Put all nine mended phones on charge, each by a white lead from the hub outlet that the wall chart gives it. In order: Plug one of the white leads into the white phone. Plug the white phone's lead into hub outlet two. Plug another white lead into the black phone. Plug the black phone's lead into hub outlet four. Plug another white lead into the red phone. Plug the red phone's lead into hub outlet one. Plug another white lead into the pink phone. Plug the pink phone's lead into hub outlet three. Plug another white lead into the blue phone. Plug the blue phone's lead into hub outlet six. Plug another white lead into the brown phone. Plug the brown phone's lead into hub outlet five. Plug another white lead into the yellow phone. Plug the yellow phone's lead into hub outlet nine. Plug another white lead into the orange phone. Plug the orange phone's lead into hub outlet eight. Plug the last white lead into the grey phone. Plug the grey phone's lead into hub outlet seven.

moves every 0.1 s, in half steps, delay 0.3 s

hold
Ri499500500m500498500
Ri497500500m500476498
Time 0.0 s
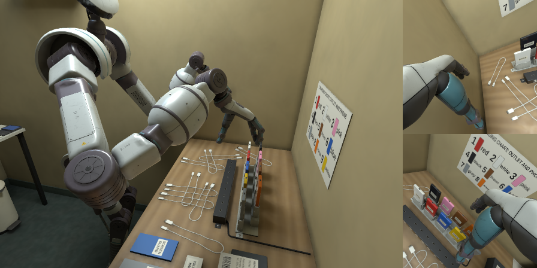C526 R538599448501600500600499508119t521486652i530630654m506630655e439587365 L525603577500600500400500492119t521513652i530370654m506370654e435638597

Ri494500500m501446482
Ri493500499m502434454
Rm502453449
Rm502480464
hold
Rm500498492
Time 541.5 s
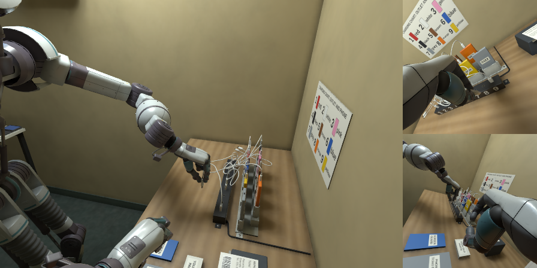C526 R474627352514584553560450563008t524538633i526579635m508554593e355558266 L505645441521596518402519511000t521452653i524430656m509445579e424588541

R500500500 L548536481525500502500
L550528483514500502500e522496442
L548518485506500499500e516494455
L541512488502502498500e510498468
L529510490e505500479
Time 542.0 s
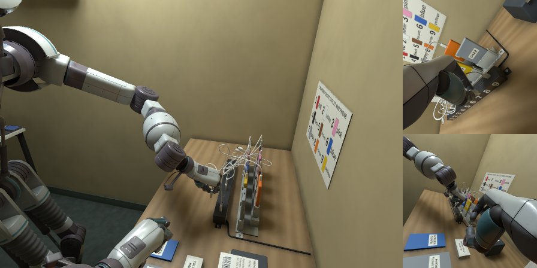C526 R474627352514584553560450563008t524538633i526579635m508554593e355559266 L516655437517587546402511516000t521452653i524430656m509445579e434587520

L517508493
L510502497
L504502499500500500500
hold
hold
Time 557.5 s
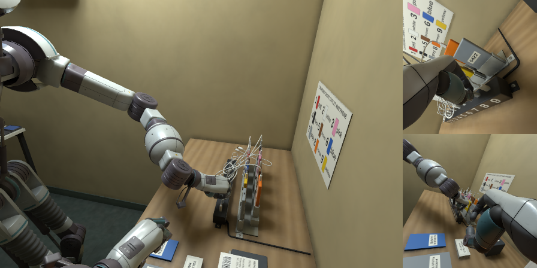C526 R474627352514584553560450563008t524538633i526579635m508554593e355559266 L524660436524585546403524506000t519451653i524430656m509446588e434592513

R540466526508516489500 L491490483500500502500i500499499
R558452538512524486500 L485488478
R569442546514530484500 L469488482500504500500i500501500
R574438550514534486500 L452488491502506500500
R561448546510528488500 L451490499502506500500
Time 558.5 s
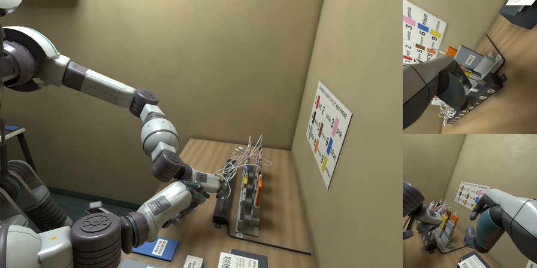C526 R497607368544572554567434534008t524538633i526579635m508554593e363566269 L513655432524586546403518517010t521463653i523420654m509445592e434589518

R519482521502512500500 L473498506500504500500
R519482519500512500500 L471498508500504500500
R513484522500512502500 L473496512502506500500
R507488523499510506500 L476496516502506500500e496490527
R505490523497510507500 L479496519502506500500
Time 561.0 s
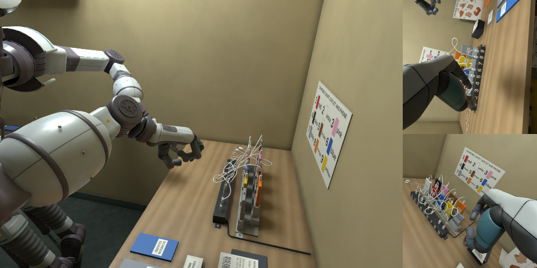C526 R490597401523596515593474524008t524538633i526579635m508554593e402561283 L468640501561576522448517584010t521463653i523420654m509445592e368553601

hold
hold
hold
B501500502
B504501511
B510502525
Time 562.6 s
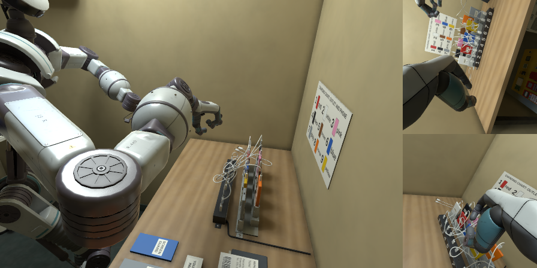C526 R512597473516596522578474557008t524538633i526579635m508554593e473561330 L452640559549576542422517560010t521463653i523420654m509445592e322553613

B517504546
B513503534
B508502521
hold
hold
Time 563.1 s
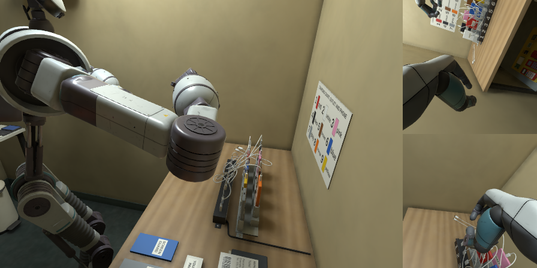C526 R511597513511596524565475572008t524538633i526579635m508554593e501561365 L436640585540576551412517543010t521463653i523420654m509445592e297553612

hold
hold
hold
hold
hold
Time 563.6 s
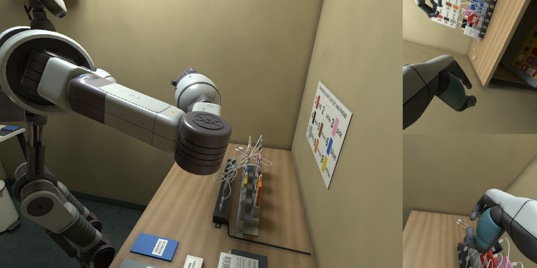C526 R510596515511596525564474572008t524538633i526579635m508554593e503561367 L434640586539576552411517542010t521463653i523420654m509445592e295553612

hold
hold
R507502505497500505500
R514506514490502512500
R528510526483502521500
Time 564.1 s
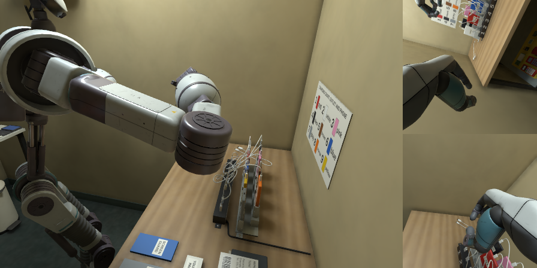C526 R510597515511596525564474572008t524538633i526579635m508554593e503561367 L434640586539576552411517542010t521463653i523420654m509445592e295553612

R540512537476502528500
R551518545472502532500
R558524552474504532500
R563530558483506525500e522506594
R567538561494506515500e513510579
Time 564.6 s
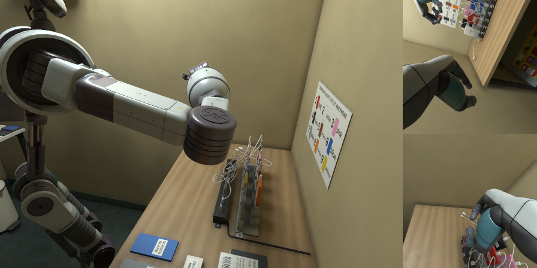C526 R518600522490599507568501573008t524538633i526579635m508554593e509562383 L434640586539576552411517542010t521463653i523420654m509445592e295553612

R569552559503506508500
R569562557510506501500
R569574555514508496500
R564580553514508496500
R560588550513506494500e490540542
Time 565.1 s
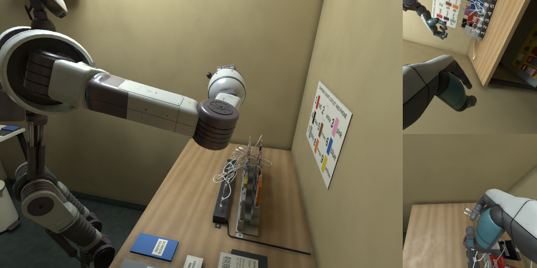C526 R536612538475597503570516570008t524538633i526579635m508554593e511567404 L434640586539576552411517542010t521463653i523420654m509445592e295553612

R558590548513506494500e488538542
R555594545511506494500e487542546
R553598543509504495500
R548596539509504495500
R546586538509506495500
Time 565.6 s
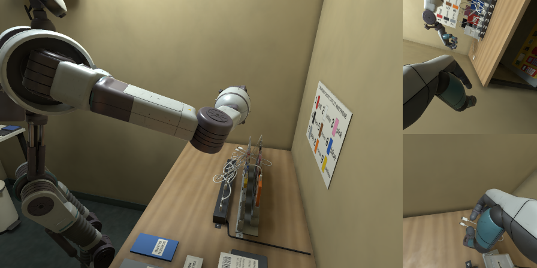C526 R552635553477596514574508567008t524538633i526579635m508554593e509578418 L434640586539576552411517542010t521463653i523420654m509445592e295553612

R541584534510504497500
R539580531508502497500
R534570525505504495500
R527558522e483516549
R518542516503502495500e487508536
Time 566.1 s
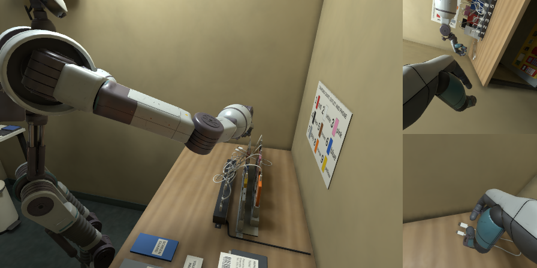C526 R564659564477595521575503566008t524538633i526579635m508554593e503588435 L434640586539576552411517542010t521463653i523420654m509445592e295553612

R513524508
R506510501
R502506498
R500502500
hold
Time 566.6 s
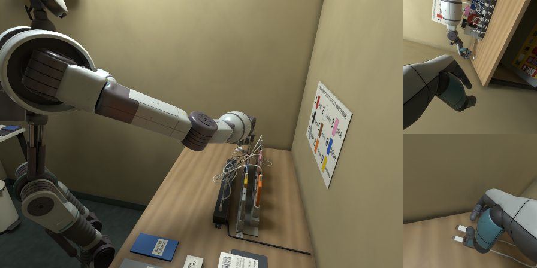C526 R569668568479595523576501565008t524538633i526579635m508554593e499591444 L434640587539576552411517542010t521463653i523420654m509445592e295553612

hold
hold
R502508500
R504518497500498500500t500502499i500498499m500500499
R504530497500496500500t500501500i500499500m500501500
R506534497500494500500i500499500
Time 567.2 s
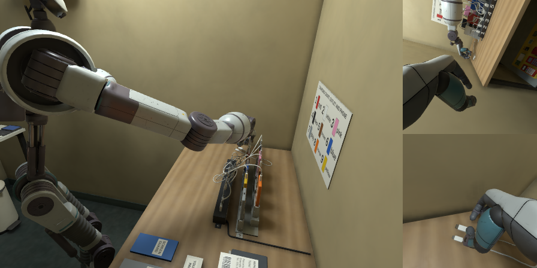C526 R569669568480595523576500565008t524538633i526579635m508554593e499591445 L434640586539576552411517542010t521463653i523420654m509445592e295553612

R504530497t500504499i500496499m500500498
R502522498t500501500i500499500m500500501
R500514498t500501499i500498499m500499500
R500510498t500499501i500501501m500500501
R500506500
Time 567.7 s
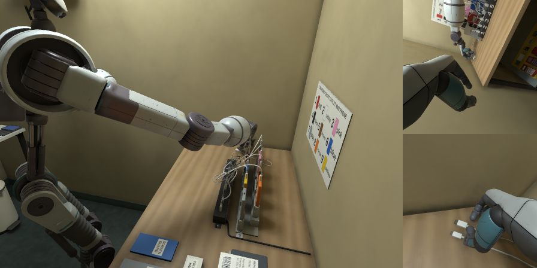C526 R570676567479595523574500567004t524541633i526576635m508554592e496594450 L434640586539576552411517542010t521463653i523420654m509445592e295553612

hold
Rt500499500
hold
hold
R498500502
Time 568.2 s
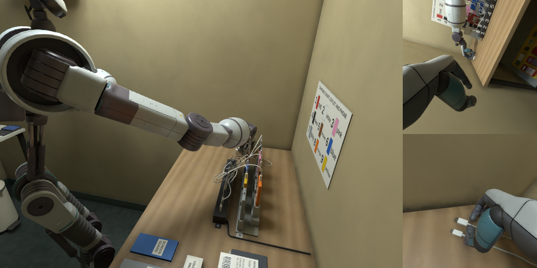C526 R570678567479595523574500567006t524540633i527577635m508554593e495594450 L434640586539576552411517542010t521463653i523420654m509445592e295553612

R495500505
R489500510
R488502512
R486500516
R486500516
R486502514
R490502512
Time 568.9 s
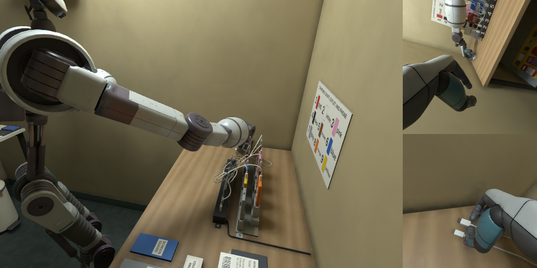C526 R568678569479595523574500567006t524540633i527577635m508554593e495595451 L434640586539576552411517542010t521463653i523420654m509445592e295553612

R493502509
R497504507
R498504502
hold
hold
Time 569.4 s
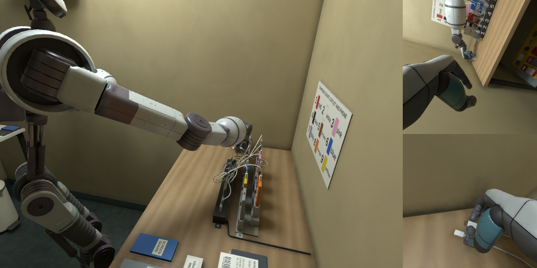C526 R565678572479595523574500567005t524540633i527577635m508554593e494595453 L434640586539576552411517542010t521463653i523420654m509445592e295553612

hold
Rt500499501
R498504502
Ri499501500
R496504503
hold
Rt500499502
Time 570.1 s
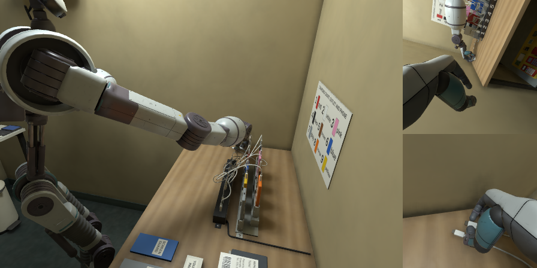C526 R565678573479595523574500567005t524540633i527577635m508554593e494595453 L434640586539576552411517542010t521463653i523420654m509445592e295553612

hold
hold
Rt500502500i500497500
Rt500504500i500495500
Ri501495500
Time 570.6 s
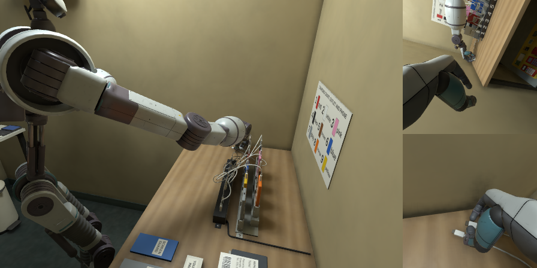C526 R565678573479595523574500567005t524540633i526578635m508554593e494595453 L434640586539576552411517542010t521463653i523420654m509445592e295553612

Rt500499500i500499500
Rt500502499i500497498m500500499
Rt501505498i501494497m500500496
Rt501507497i501492496
Ri501493497m500500496
R502502500m500500496
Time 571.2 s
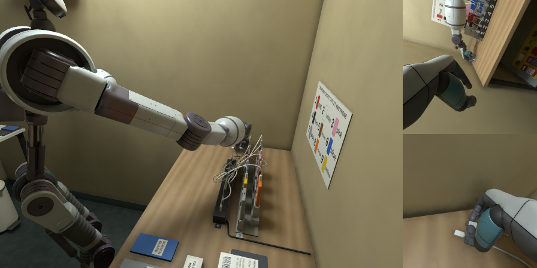C526 R564679573479595523574500567002t524542633i527574635m508554592e494595453 L434640586539576552411517542010t521463653i523420654m509445592e295553612

R502498498m500500496
R502490498m500500496
R500480500t500504499i501495498m500500496
R500464500504502499500t500502500i501497499m500500496e517486475
R500450498508504499500m500501497
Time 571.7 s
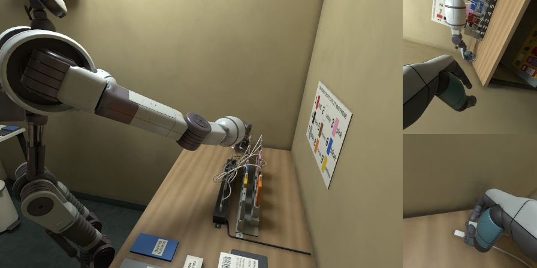C526 R565678573479595523574500567001t524543632i527574635m508554585e494595452 L434640586539576552411517542010t521463653i523420654m509445592e295553612

R501438492514510498500t500503499i500496498
R500430488522518497500
R501422482534524497500
R499414480544526498500t501504498i501496498m500500499
R499410476549526501500t501505498i501495498
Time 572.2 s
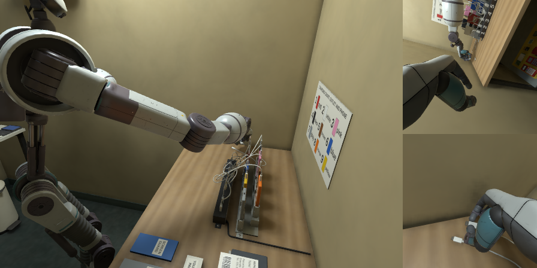C526 R565665572483593531578494562002t524542633i527574635m508555580e499593438 L434640587539576552411517542010t521463653i523420654m509445592e295553612

R501406476553522504500t501506497i501494497
R506404475555514506500
R508404475556508510500t500507497i501493496
R508404475557500514500m500500499e495504450
R508408475555494518500t501507497e523462450
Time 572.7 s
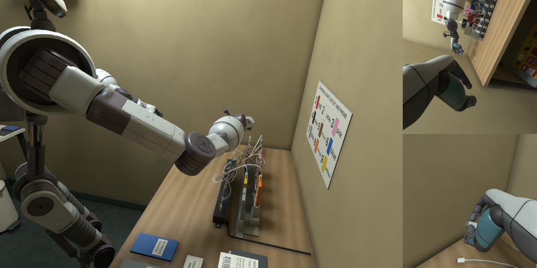C526 R565639568493572569589474536002t524542633i527574635m508555579e494605415 L434640586539576552411517542010t521463653i523420654m509445592e295553612

R513414478552490521500
R513426480544486522500e560394471
R513436480537484521500
R512432482534480523500
R514426484532476528500e542404510
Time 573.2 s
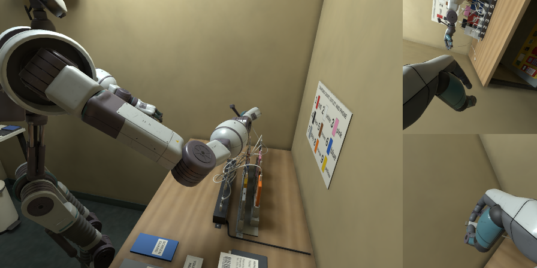C526 R567612562482529594593473526002t524543633i527574635m508555578e501593404 L434640586539576552411517542010t521463653i523420654m509445592e295553612

R514418484529470530500e533412521
R510418486527464532500e529422532
R511412492525464531500i501493497e522432537
R507420495518466530500e518444538
R508420497514472524500t500506498e513448531
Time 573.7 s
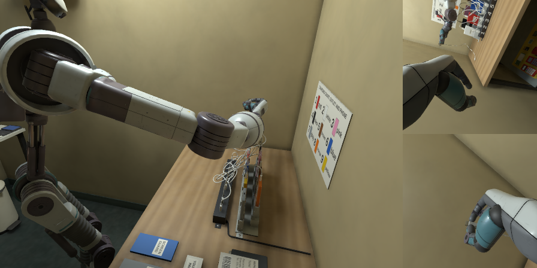C526 R569591557458493590590487541002t524542633i527574635m508555578e511569407 L434640586539576552411517542010t521463653i523420654m509445592e295553612

R504430497509480517500i501494497e509456521
R502444498503488510500t501505499i501495498
R502452498503494506500t501503499i501496498
R502458500m500500501
R500462502m500500502
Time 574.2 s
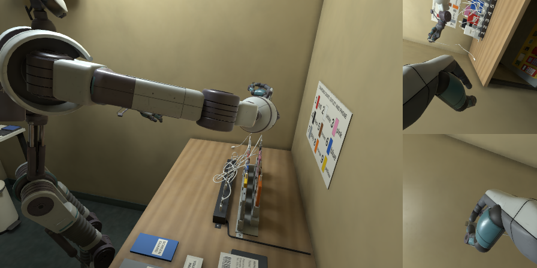C526 R569569555440470575578499562002t524543633i527574636m508555578e515556414 L434640587539576552411517542010t521463653i523420654m509445592e295553612

R500462500
R500462500
R500460500
R500462500
R500454498
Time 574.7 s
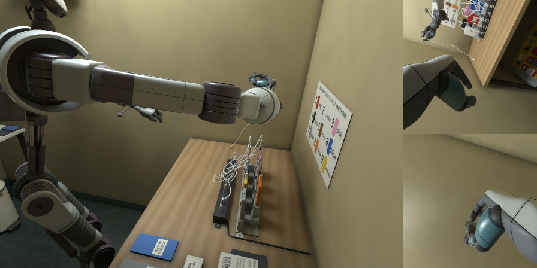C526 R569558555440469573577500564002t524542633i527574636m508555580e515551412 L434640586539576552411517542010t521463653i523420654m509445592e295553612

R498440498
R483436494
R463440485500498500500
R441456472500496500500e496472442
R420472463500494500500
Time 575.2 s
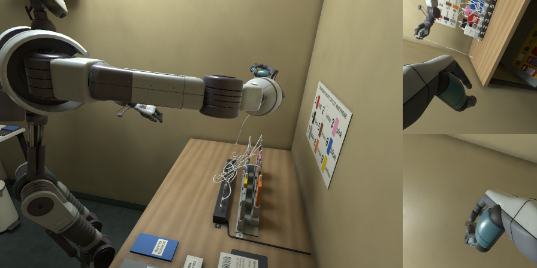C526 R569544555440469573577500564002t524542633i527574636m508555580e516544408 L434640586539576552411517542010t521463653i523420654m509445592e295553612

R405490457500494500500
R398500454500492498500t500504498m500500499
R396500454500492498500t501505498i501495498
R394500455500492500500t501506497i501494497
R394500455500490500500i501493496
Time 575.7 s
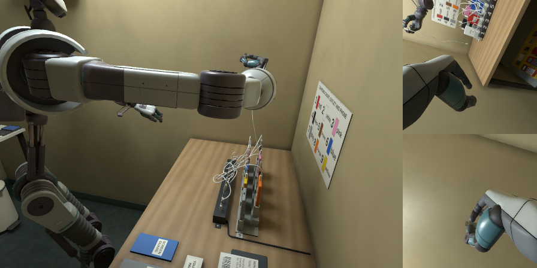C526 R548536546437469571575500566002t524542633i527574636m508555580e513542388 L434640586539576552411517542010t521463653i523420654m509445592e295553612

R394502455500490500500t501507497i501492496m500500499e477500437
R394500455500492500500e475506439
R394502455500492498500
R401502456502492498500
R412500462502492500500
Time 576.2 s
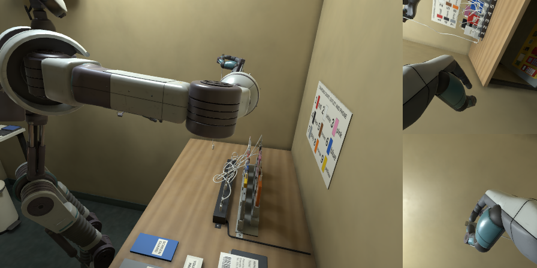C526 R519536533433469567571501571002t525543633i527574635m508555579e506544368 L434640586539576552411517542010t521463653i523420654m509445592e295553612

R433500473500492500500
R457500482
R478502491
R493502497t500505498i501495498
Rt500503499i501497499
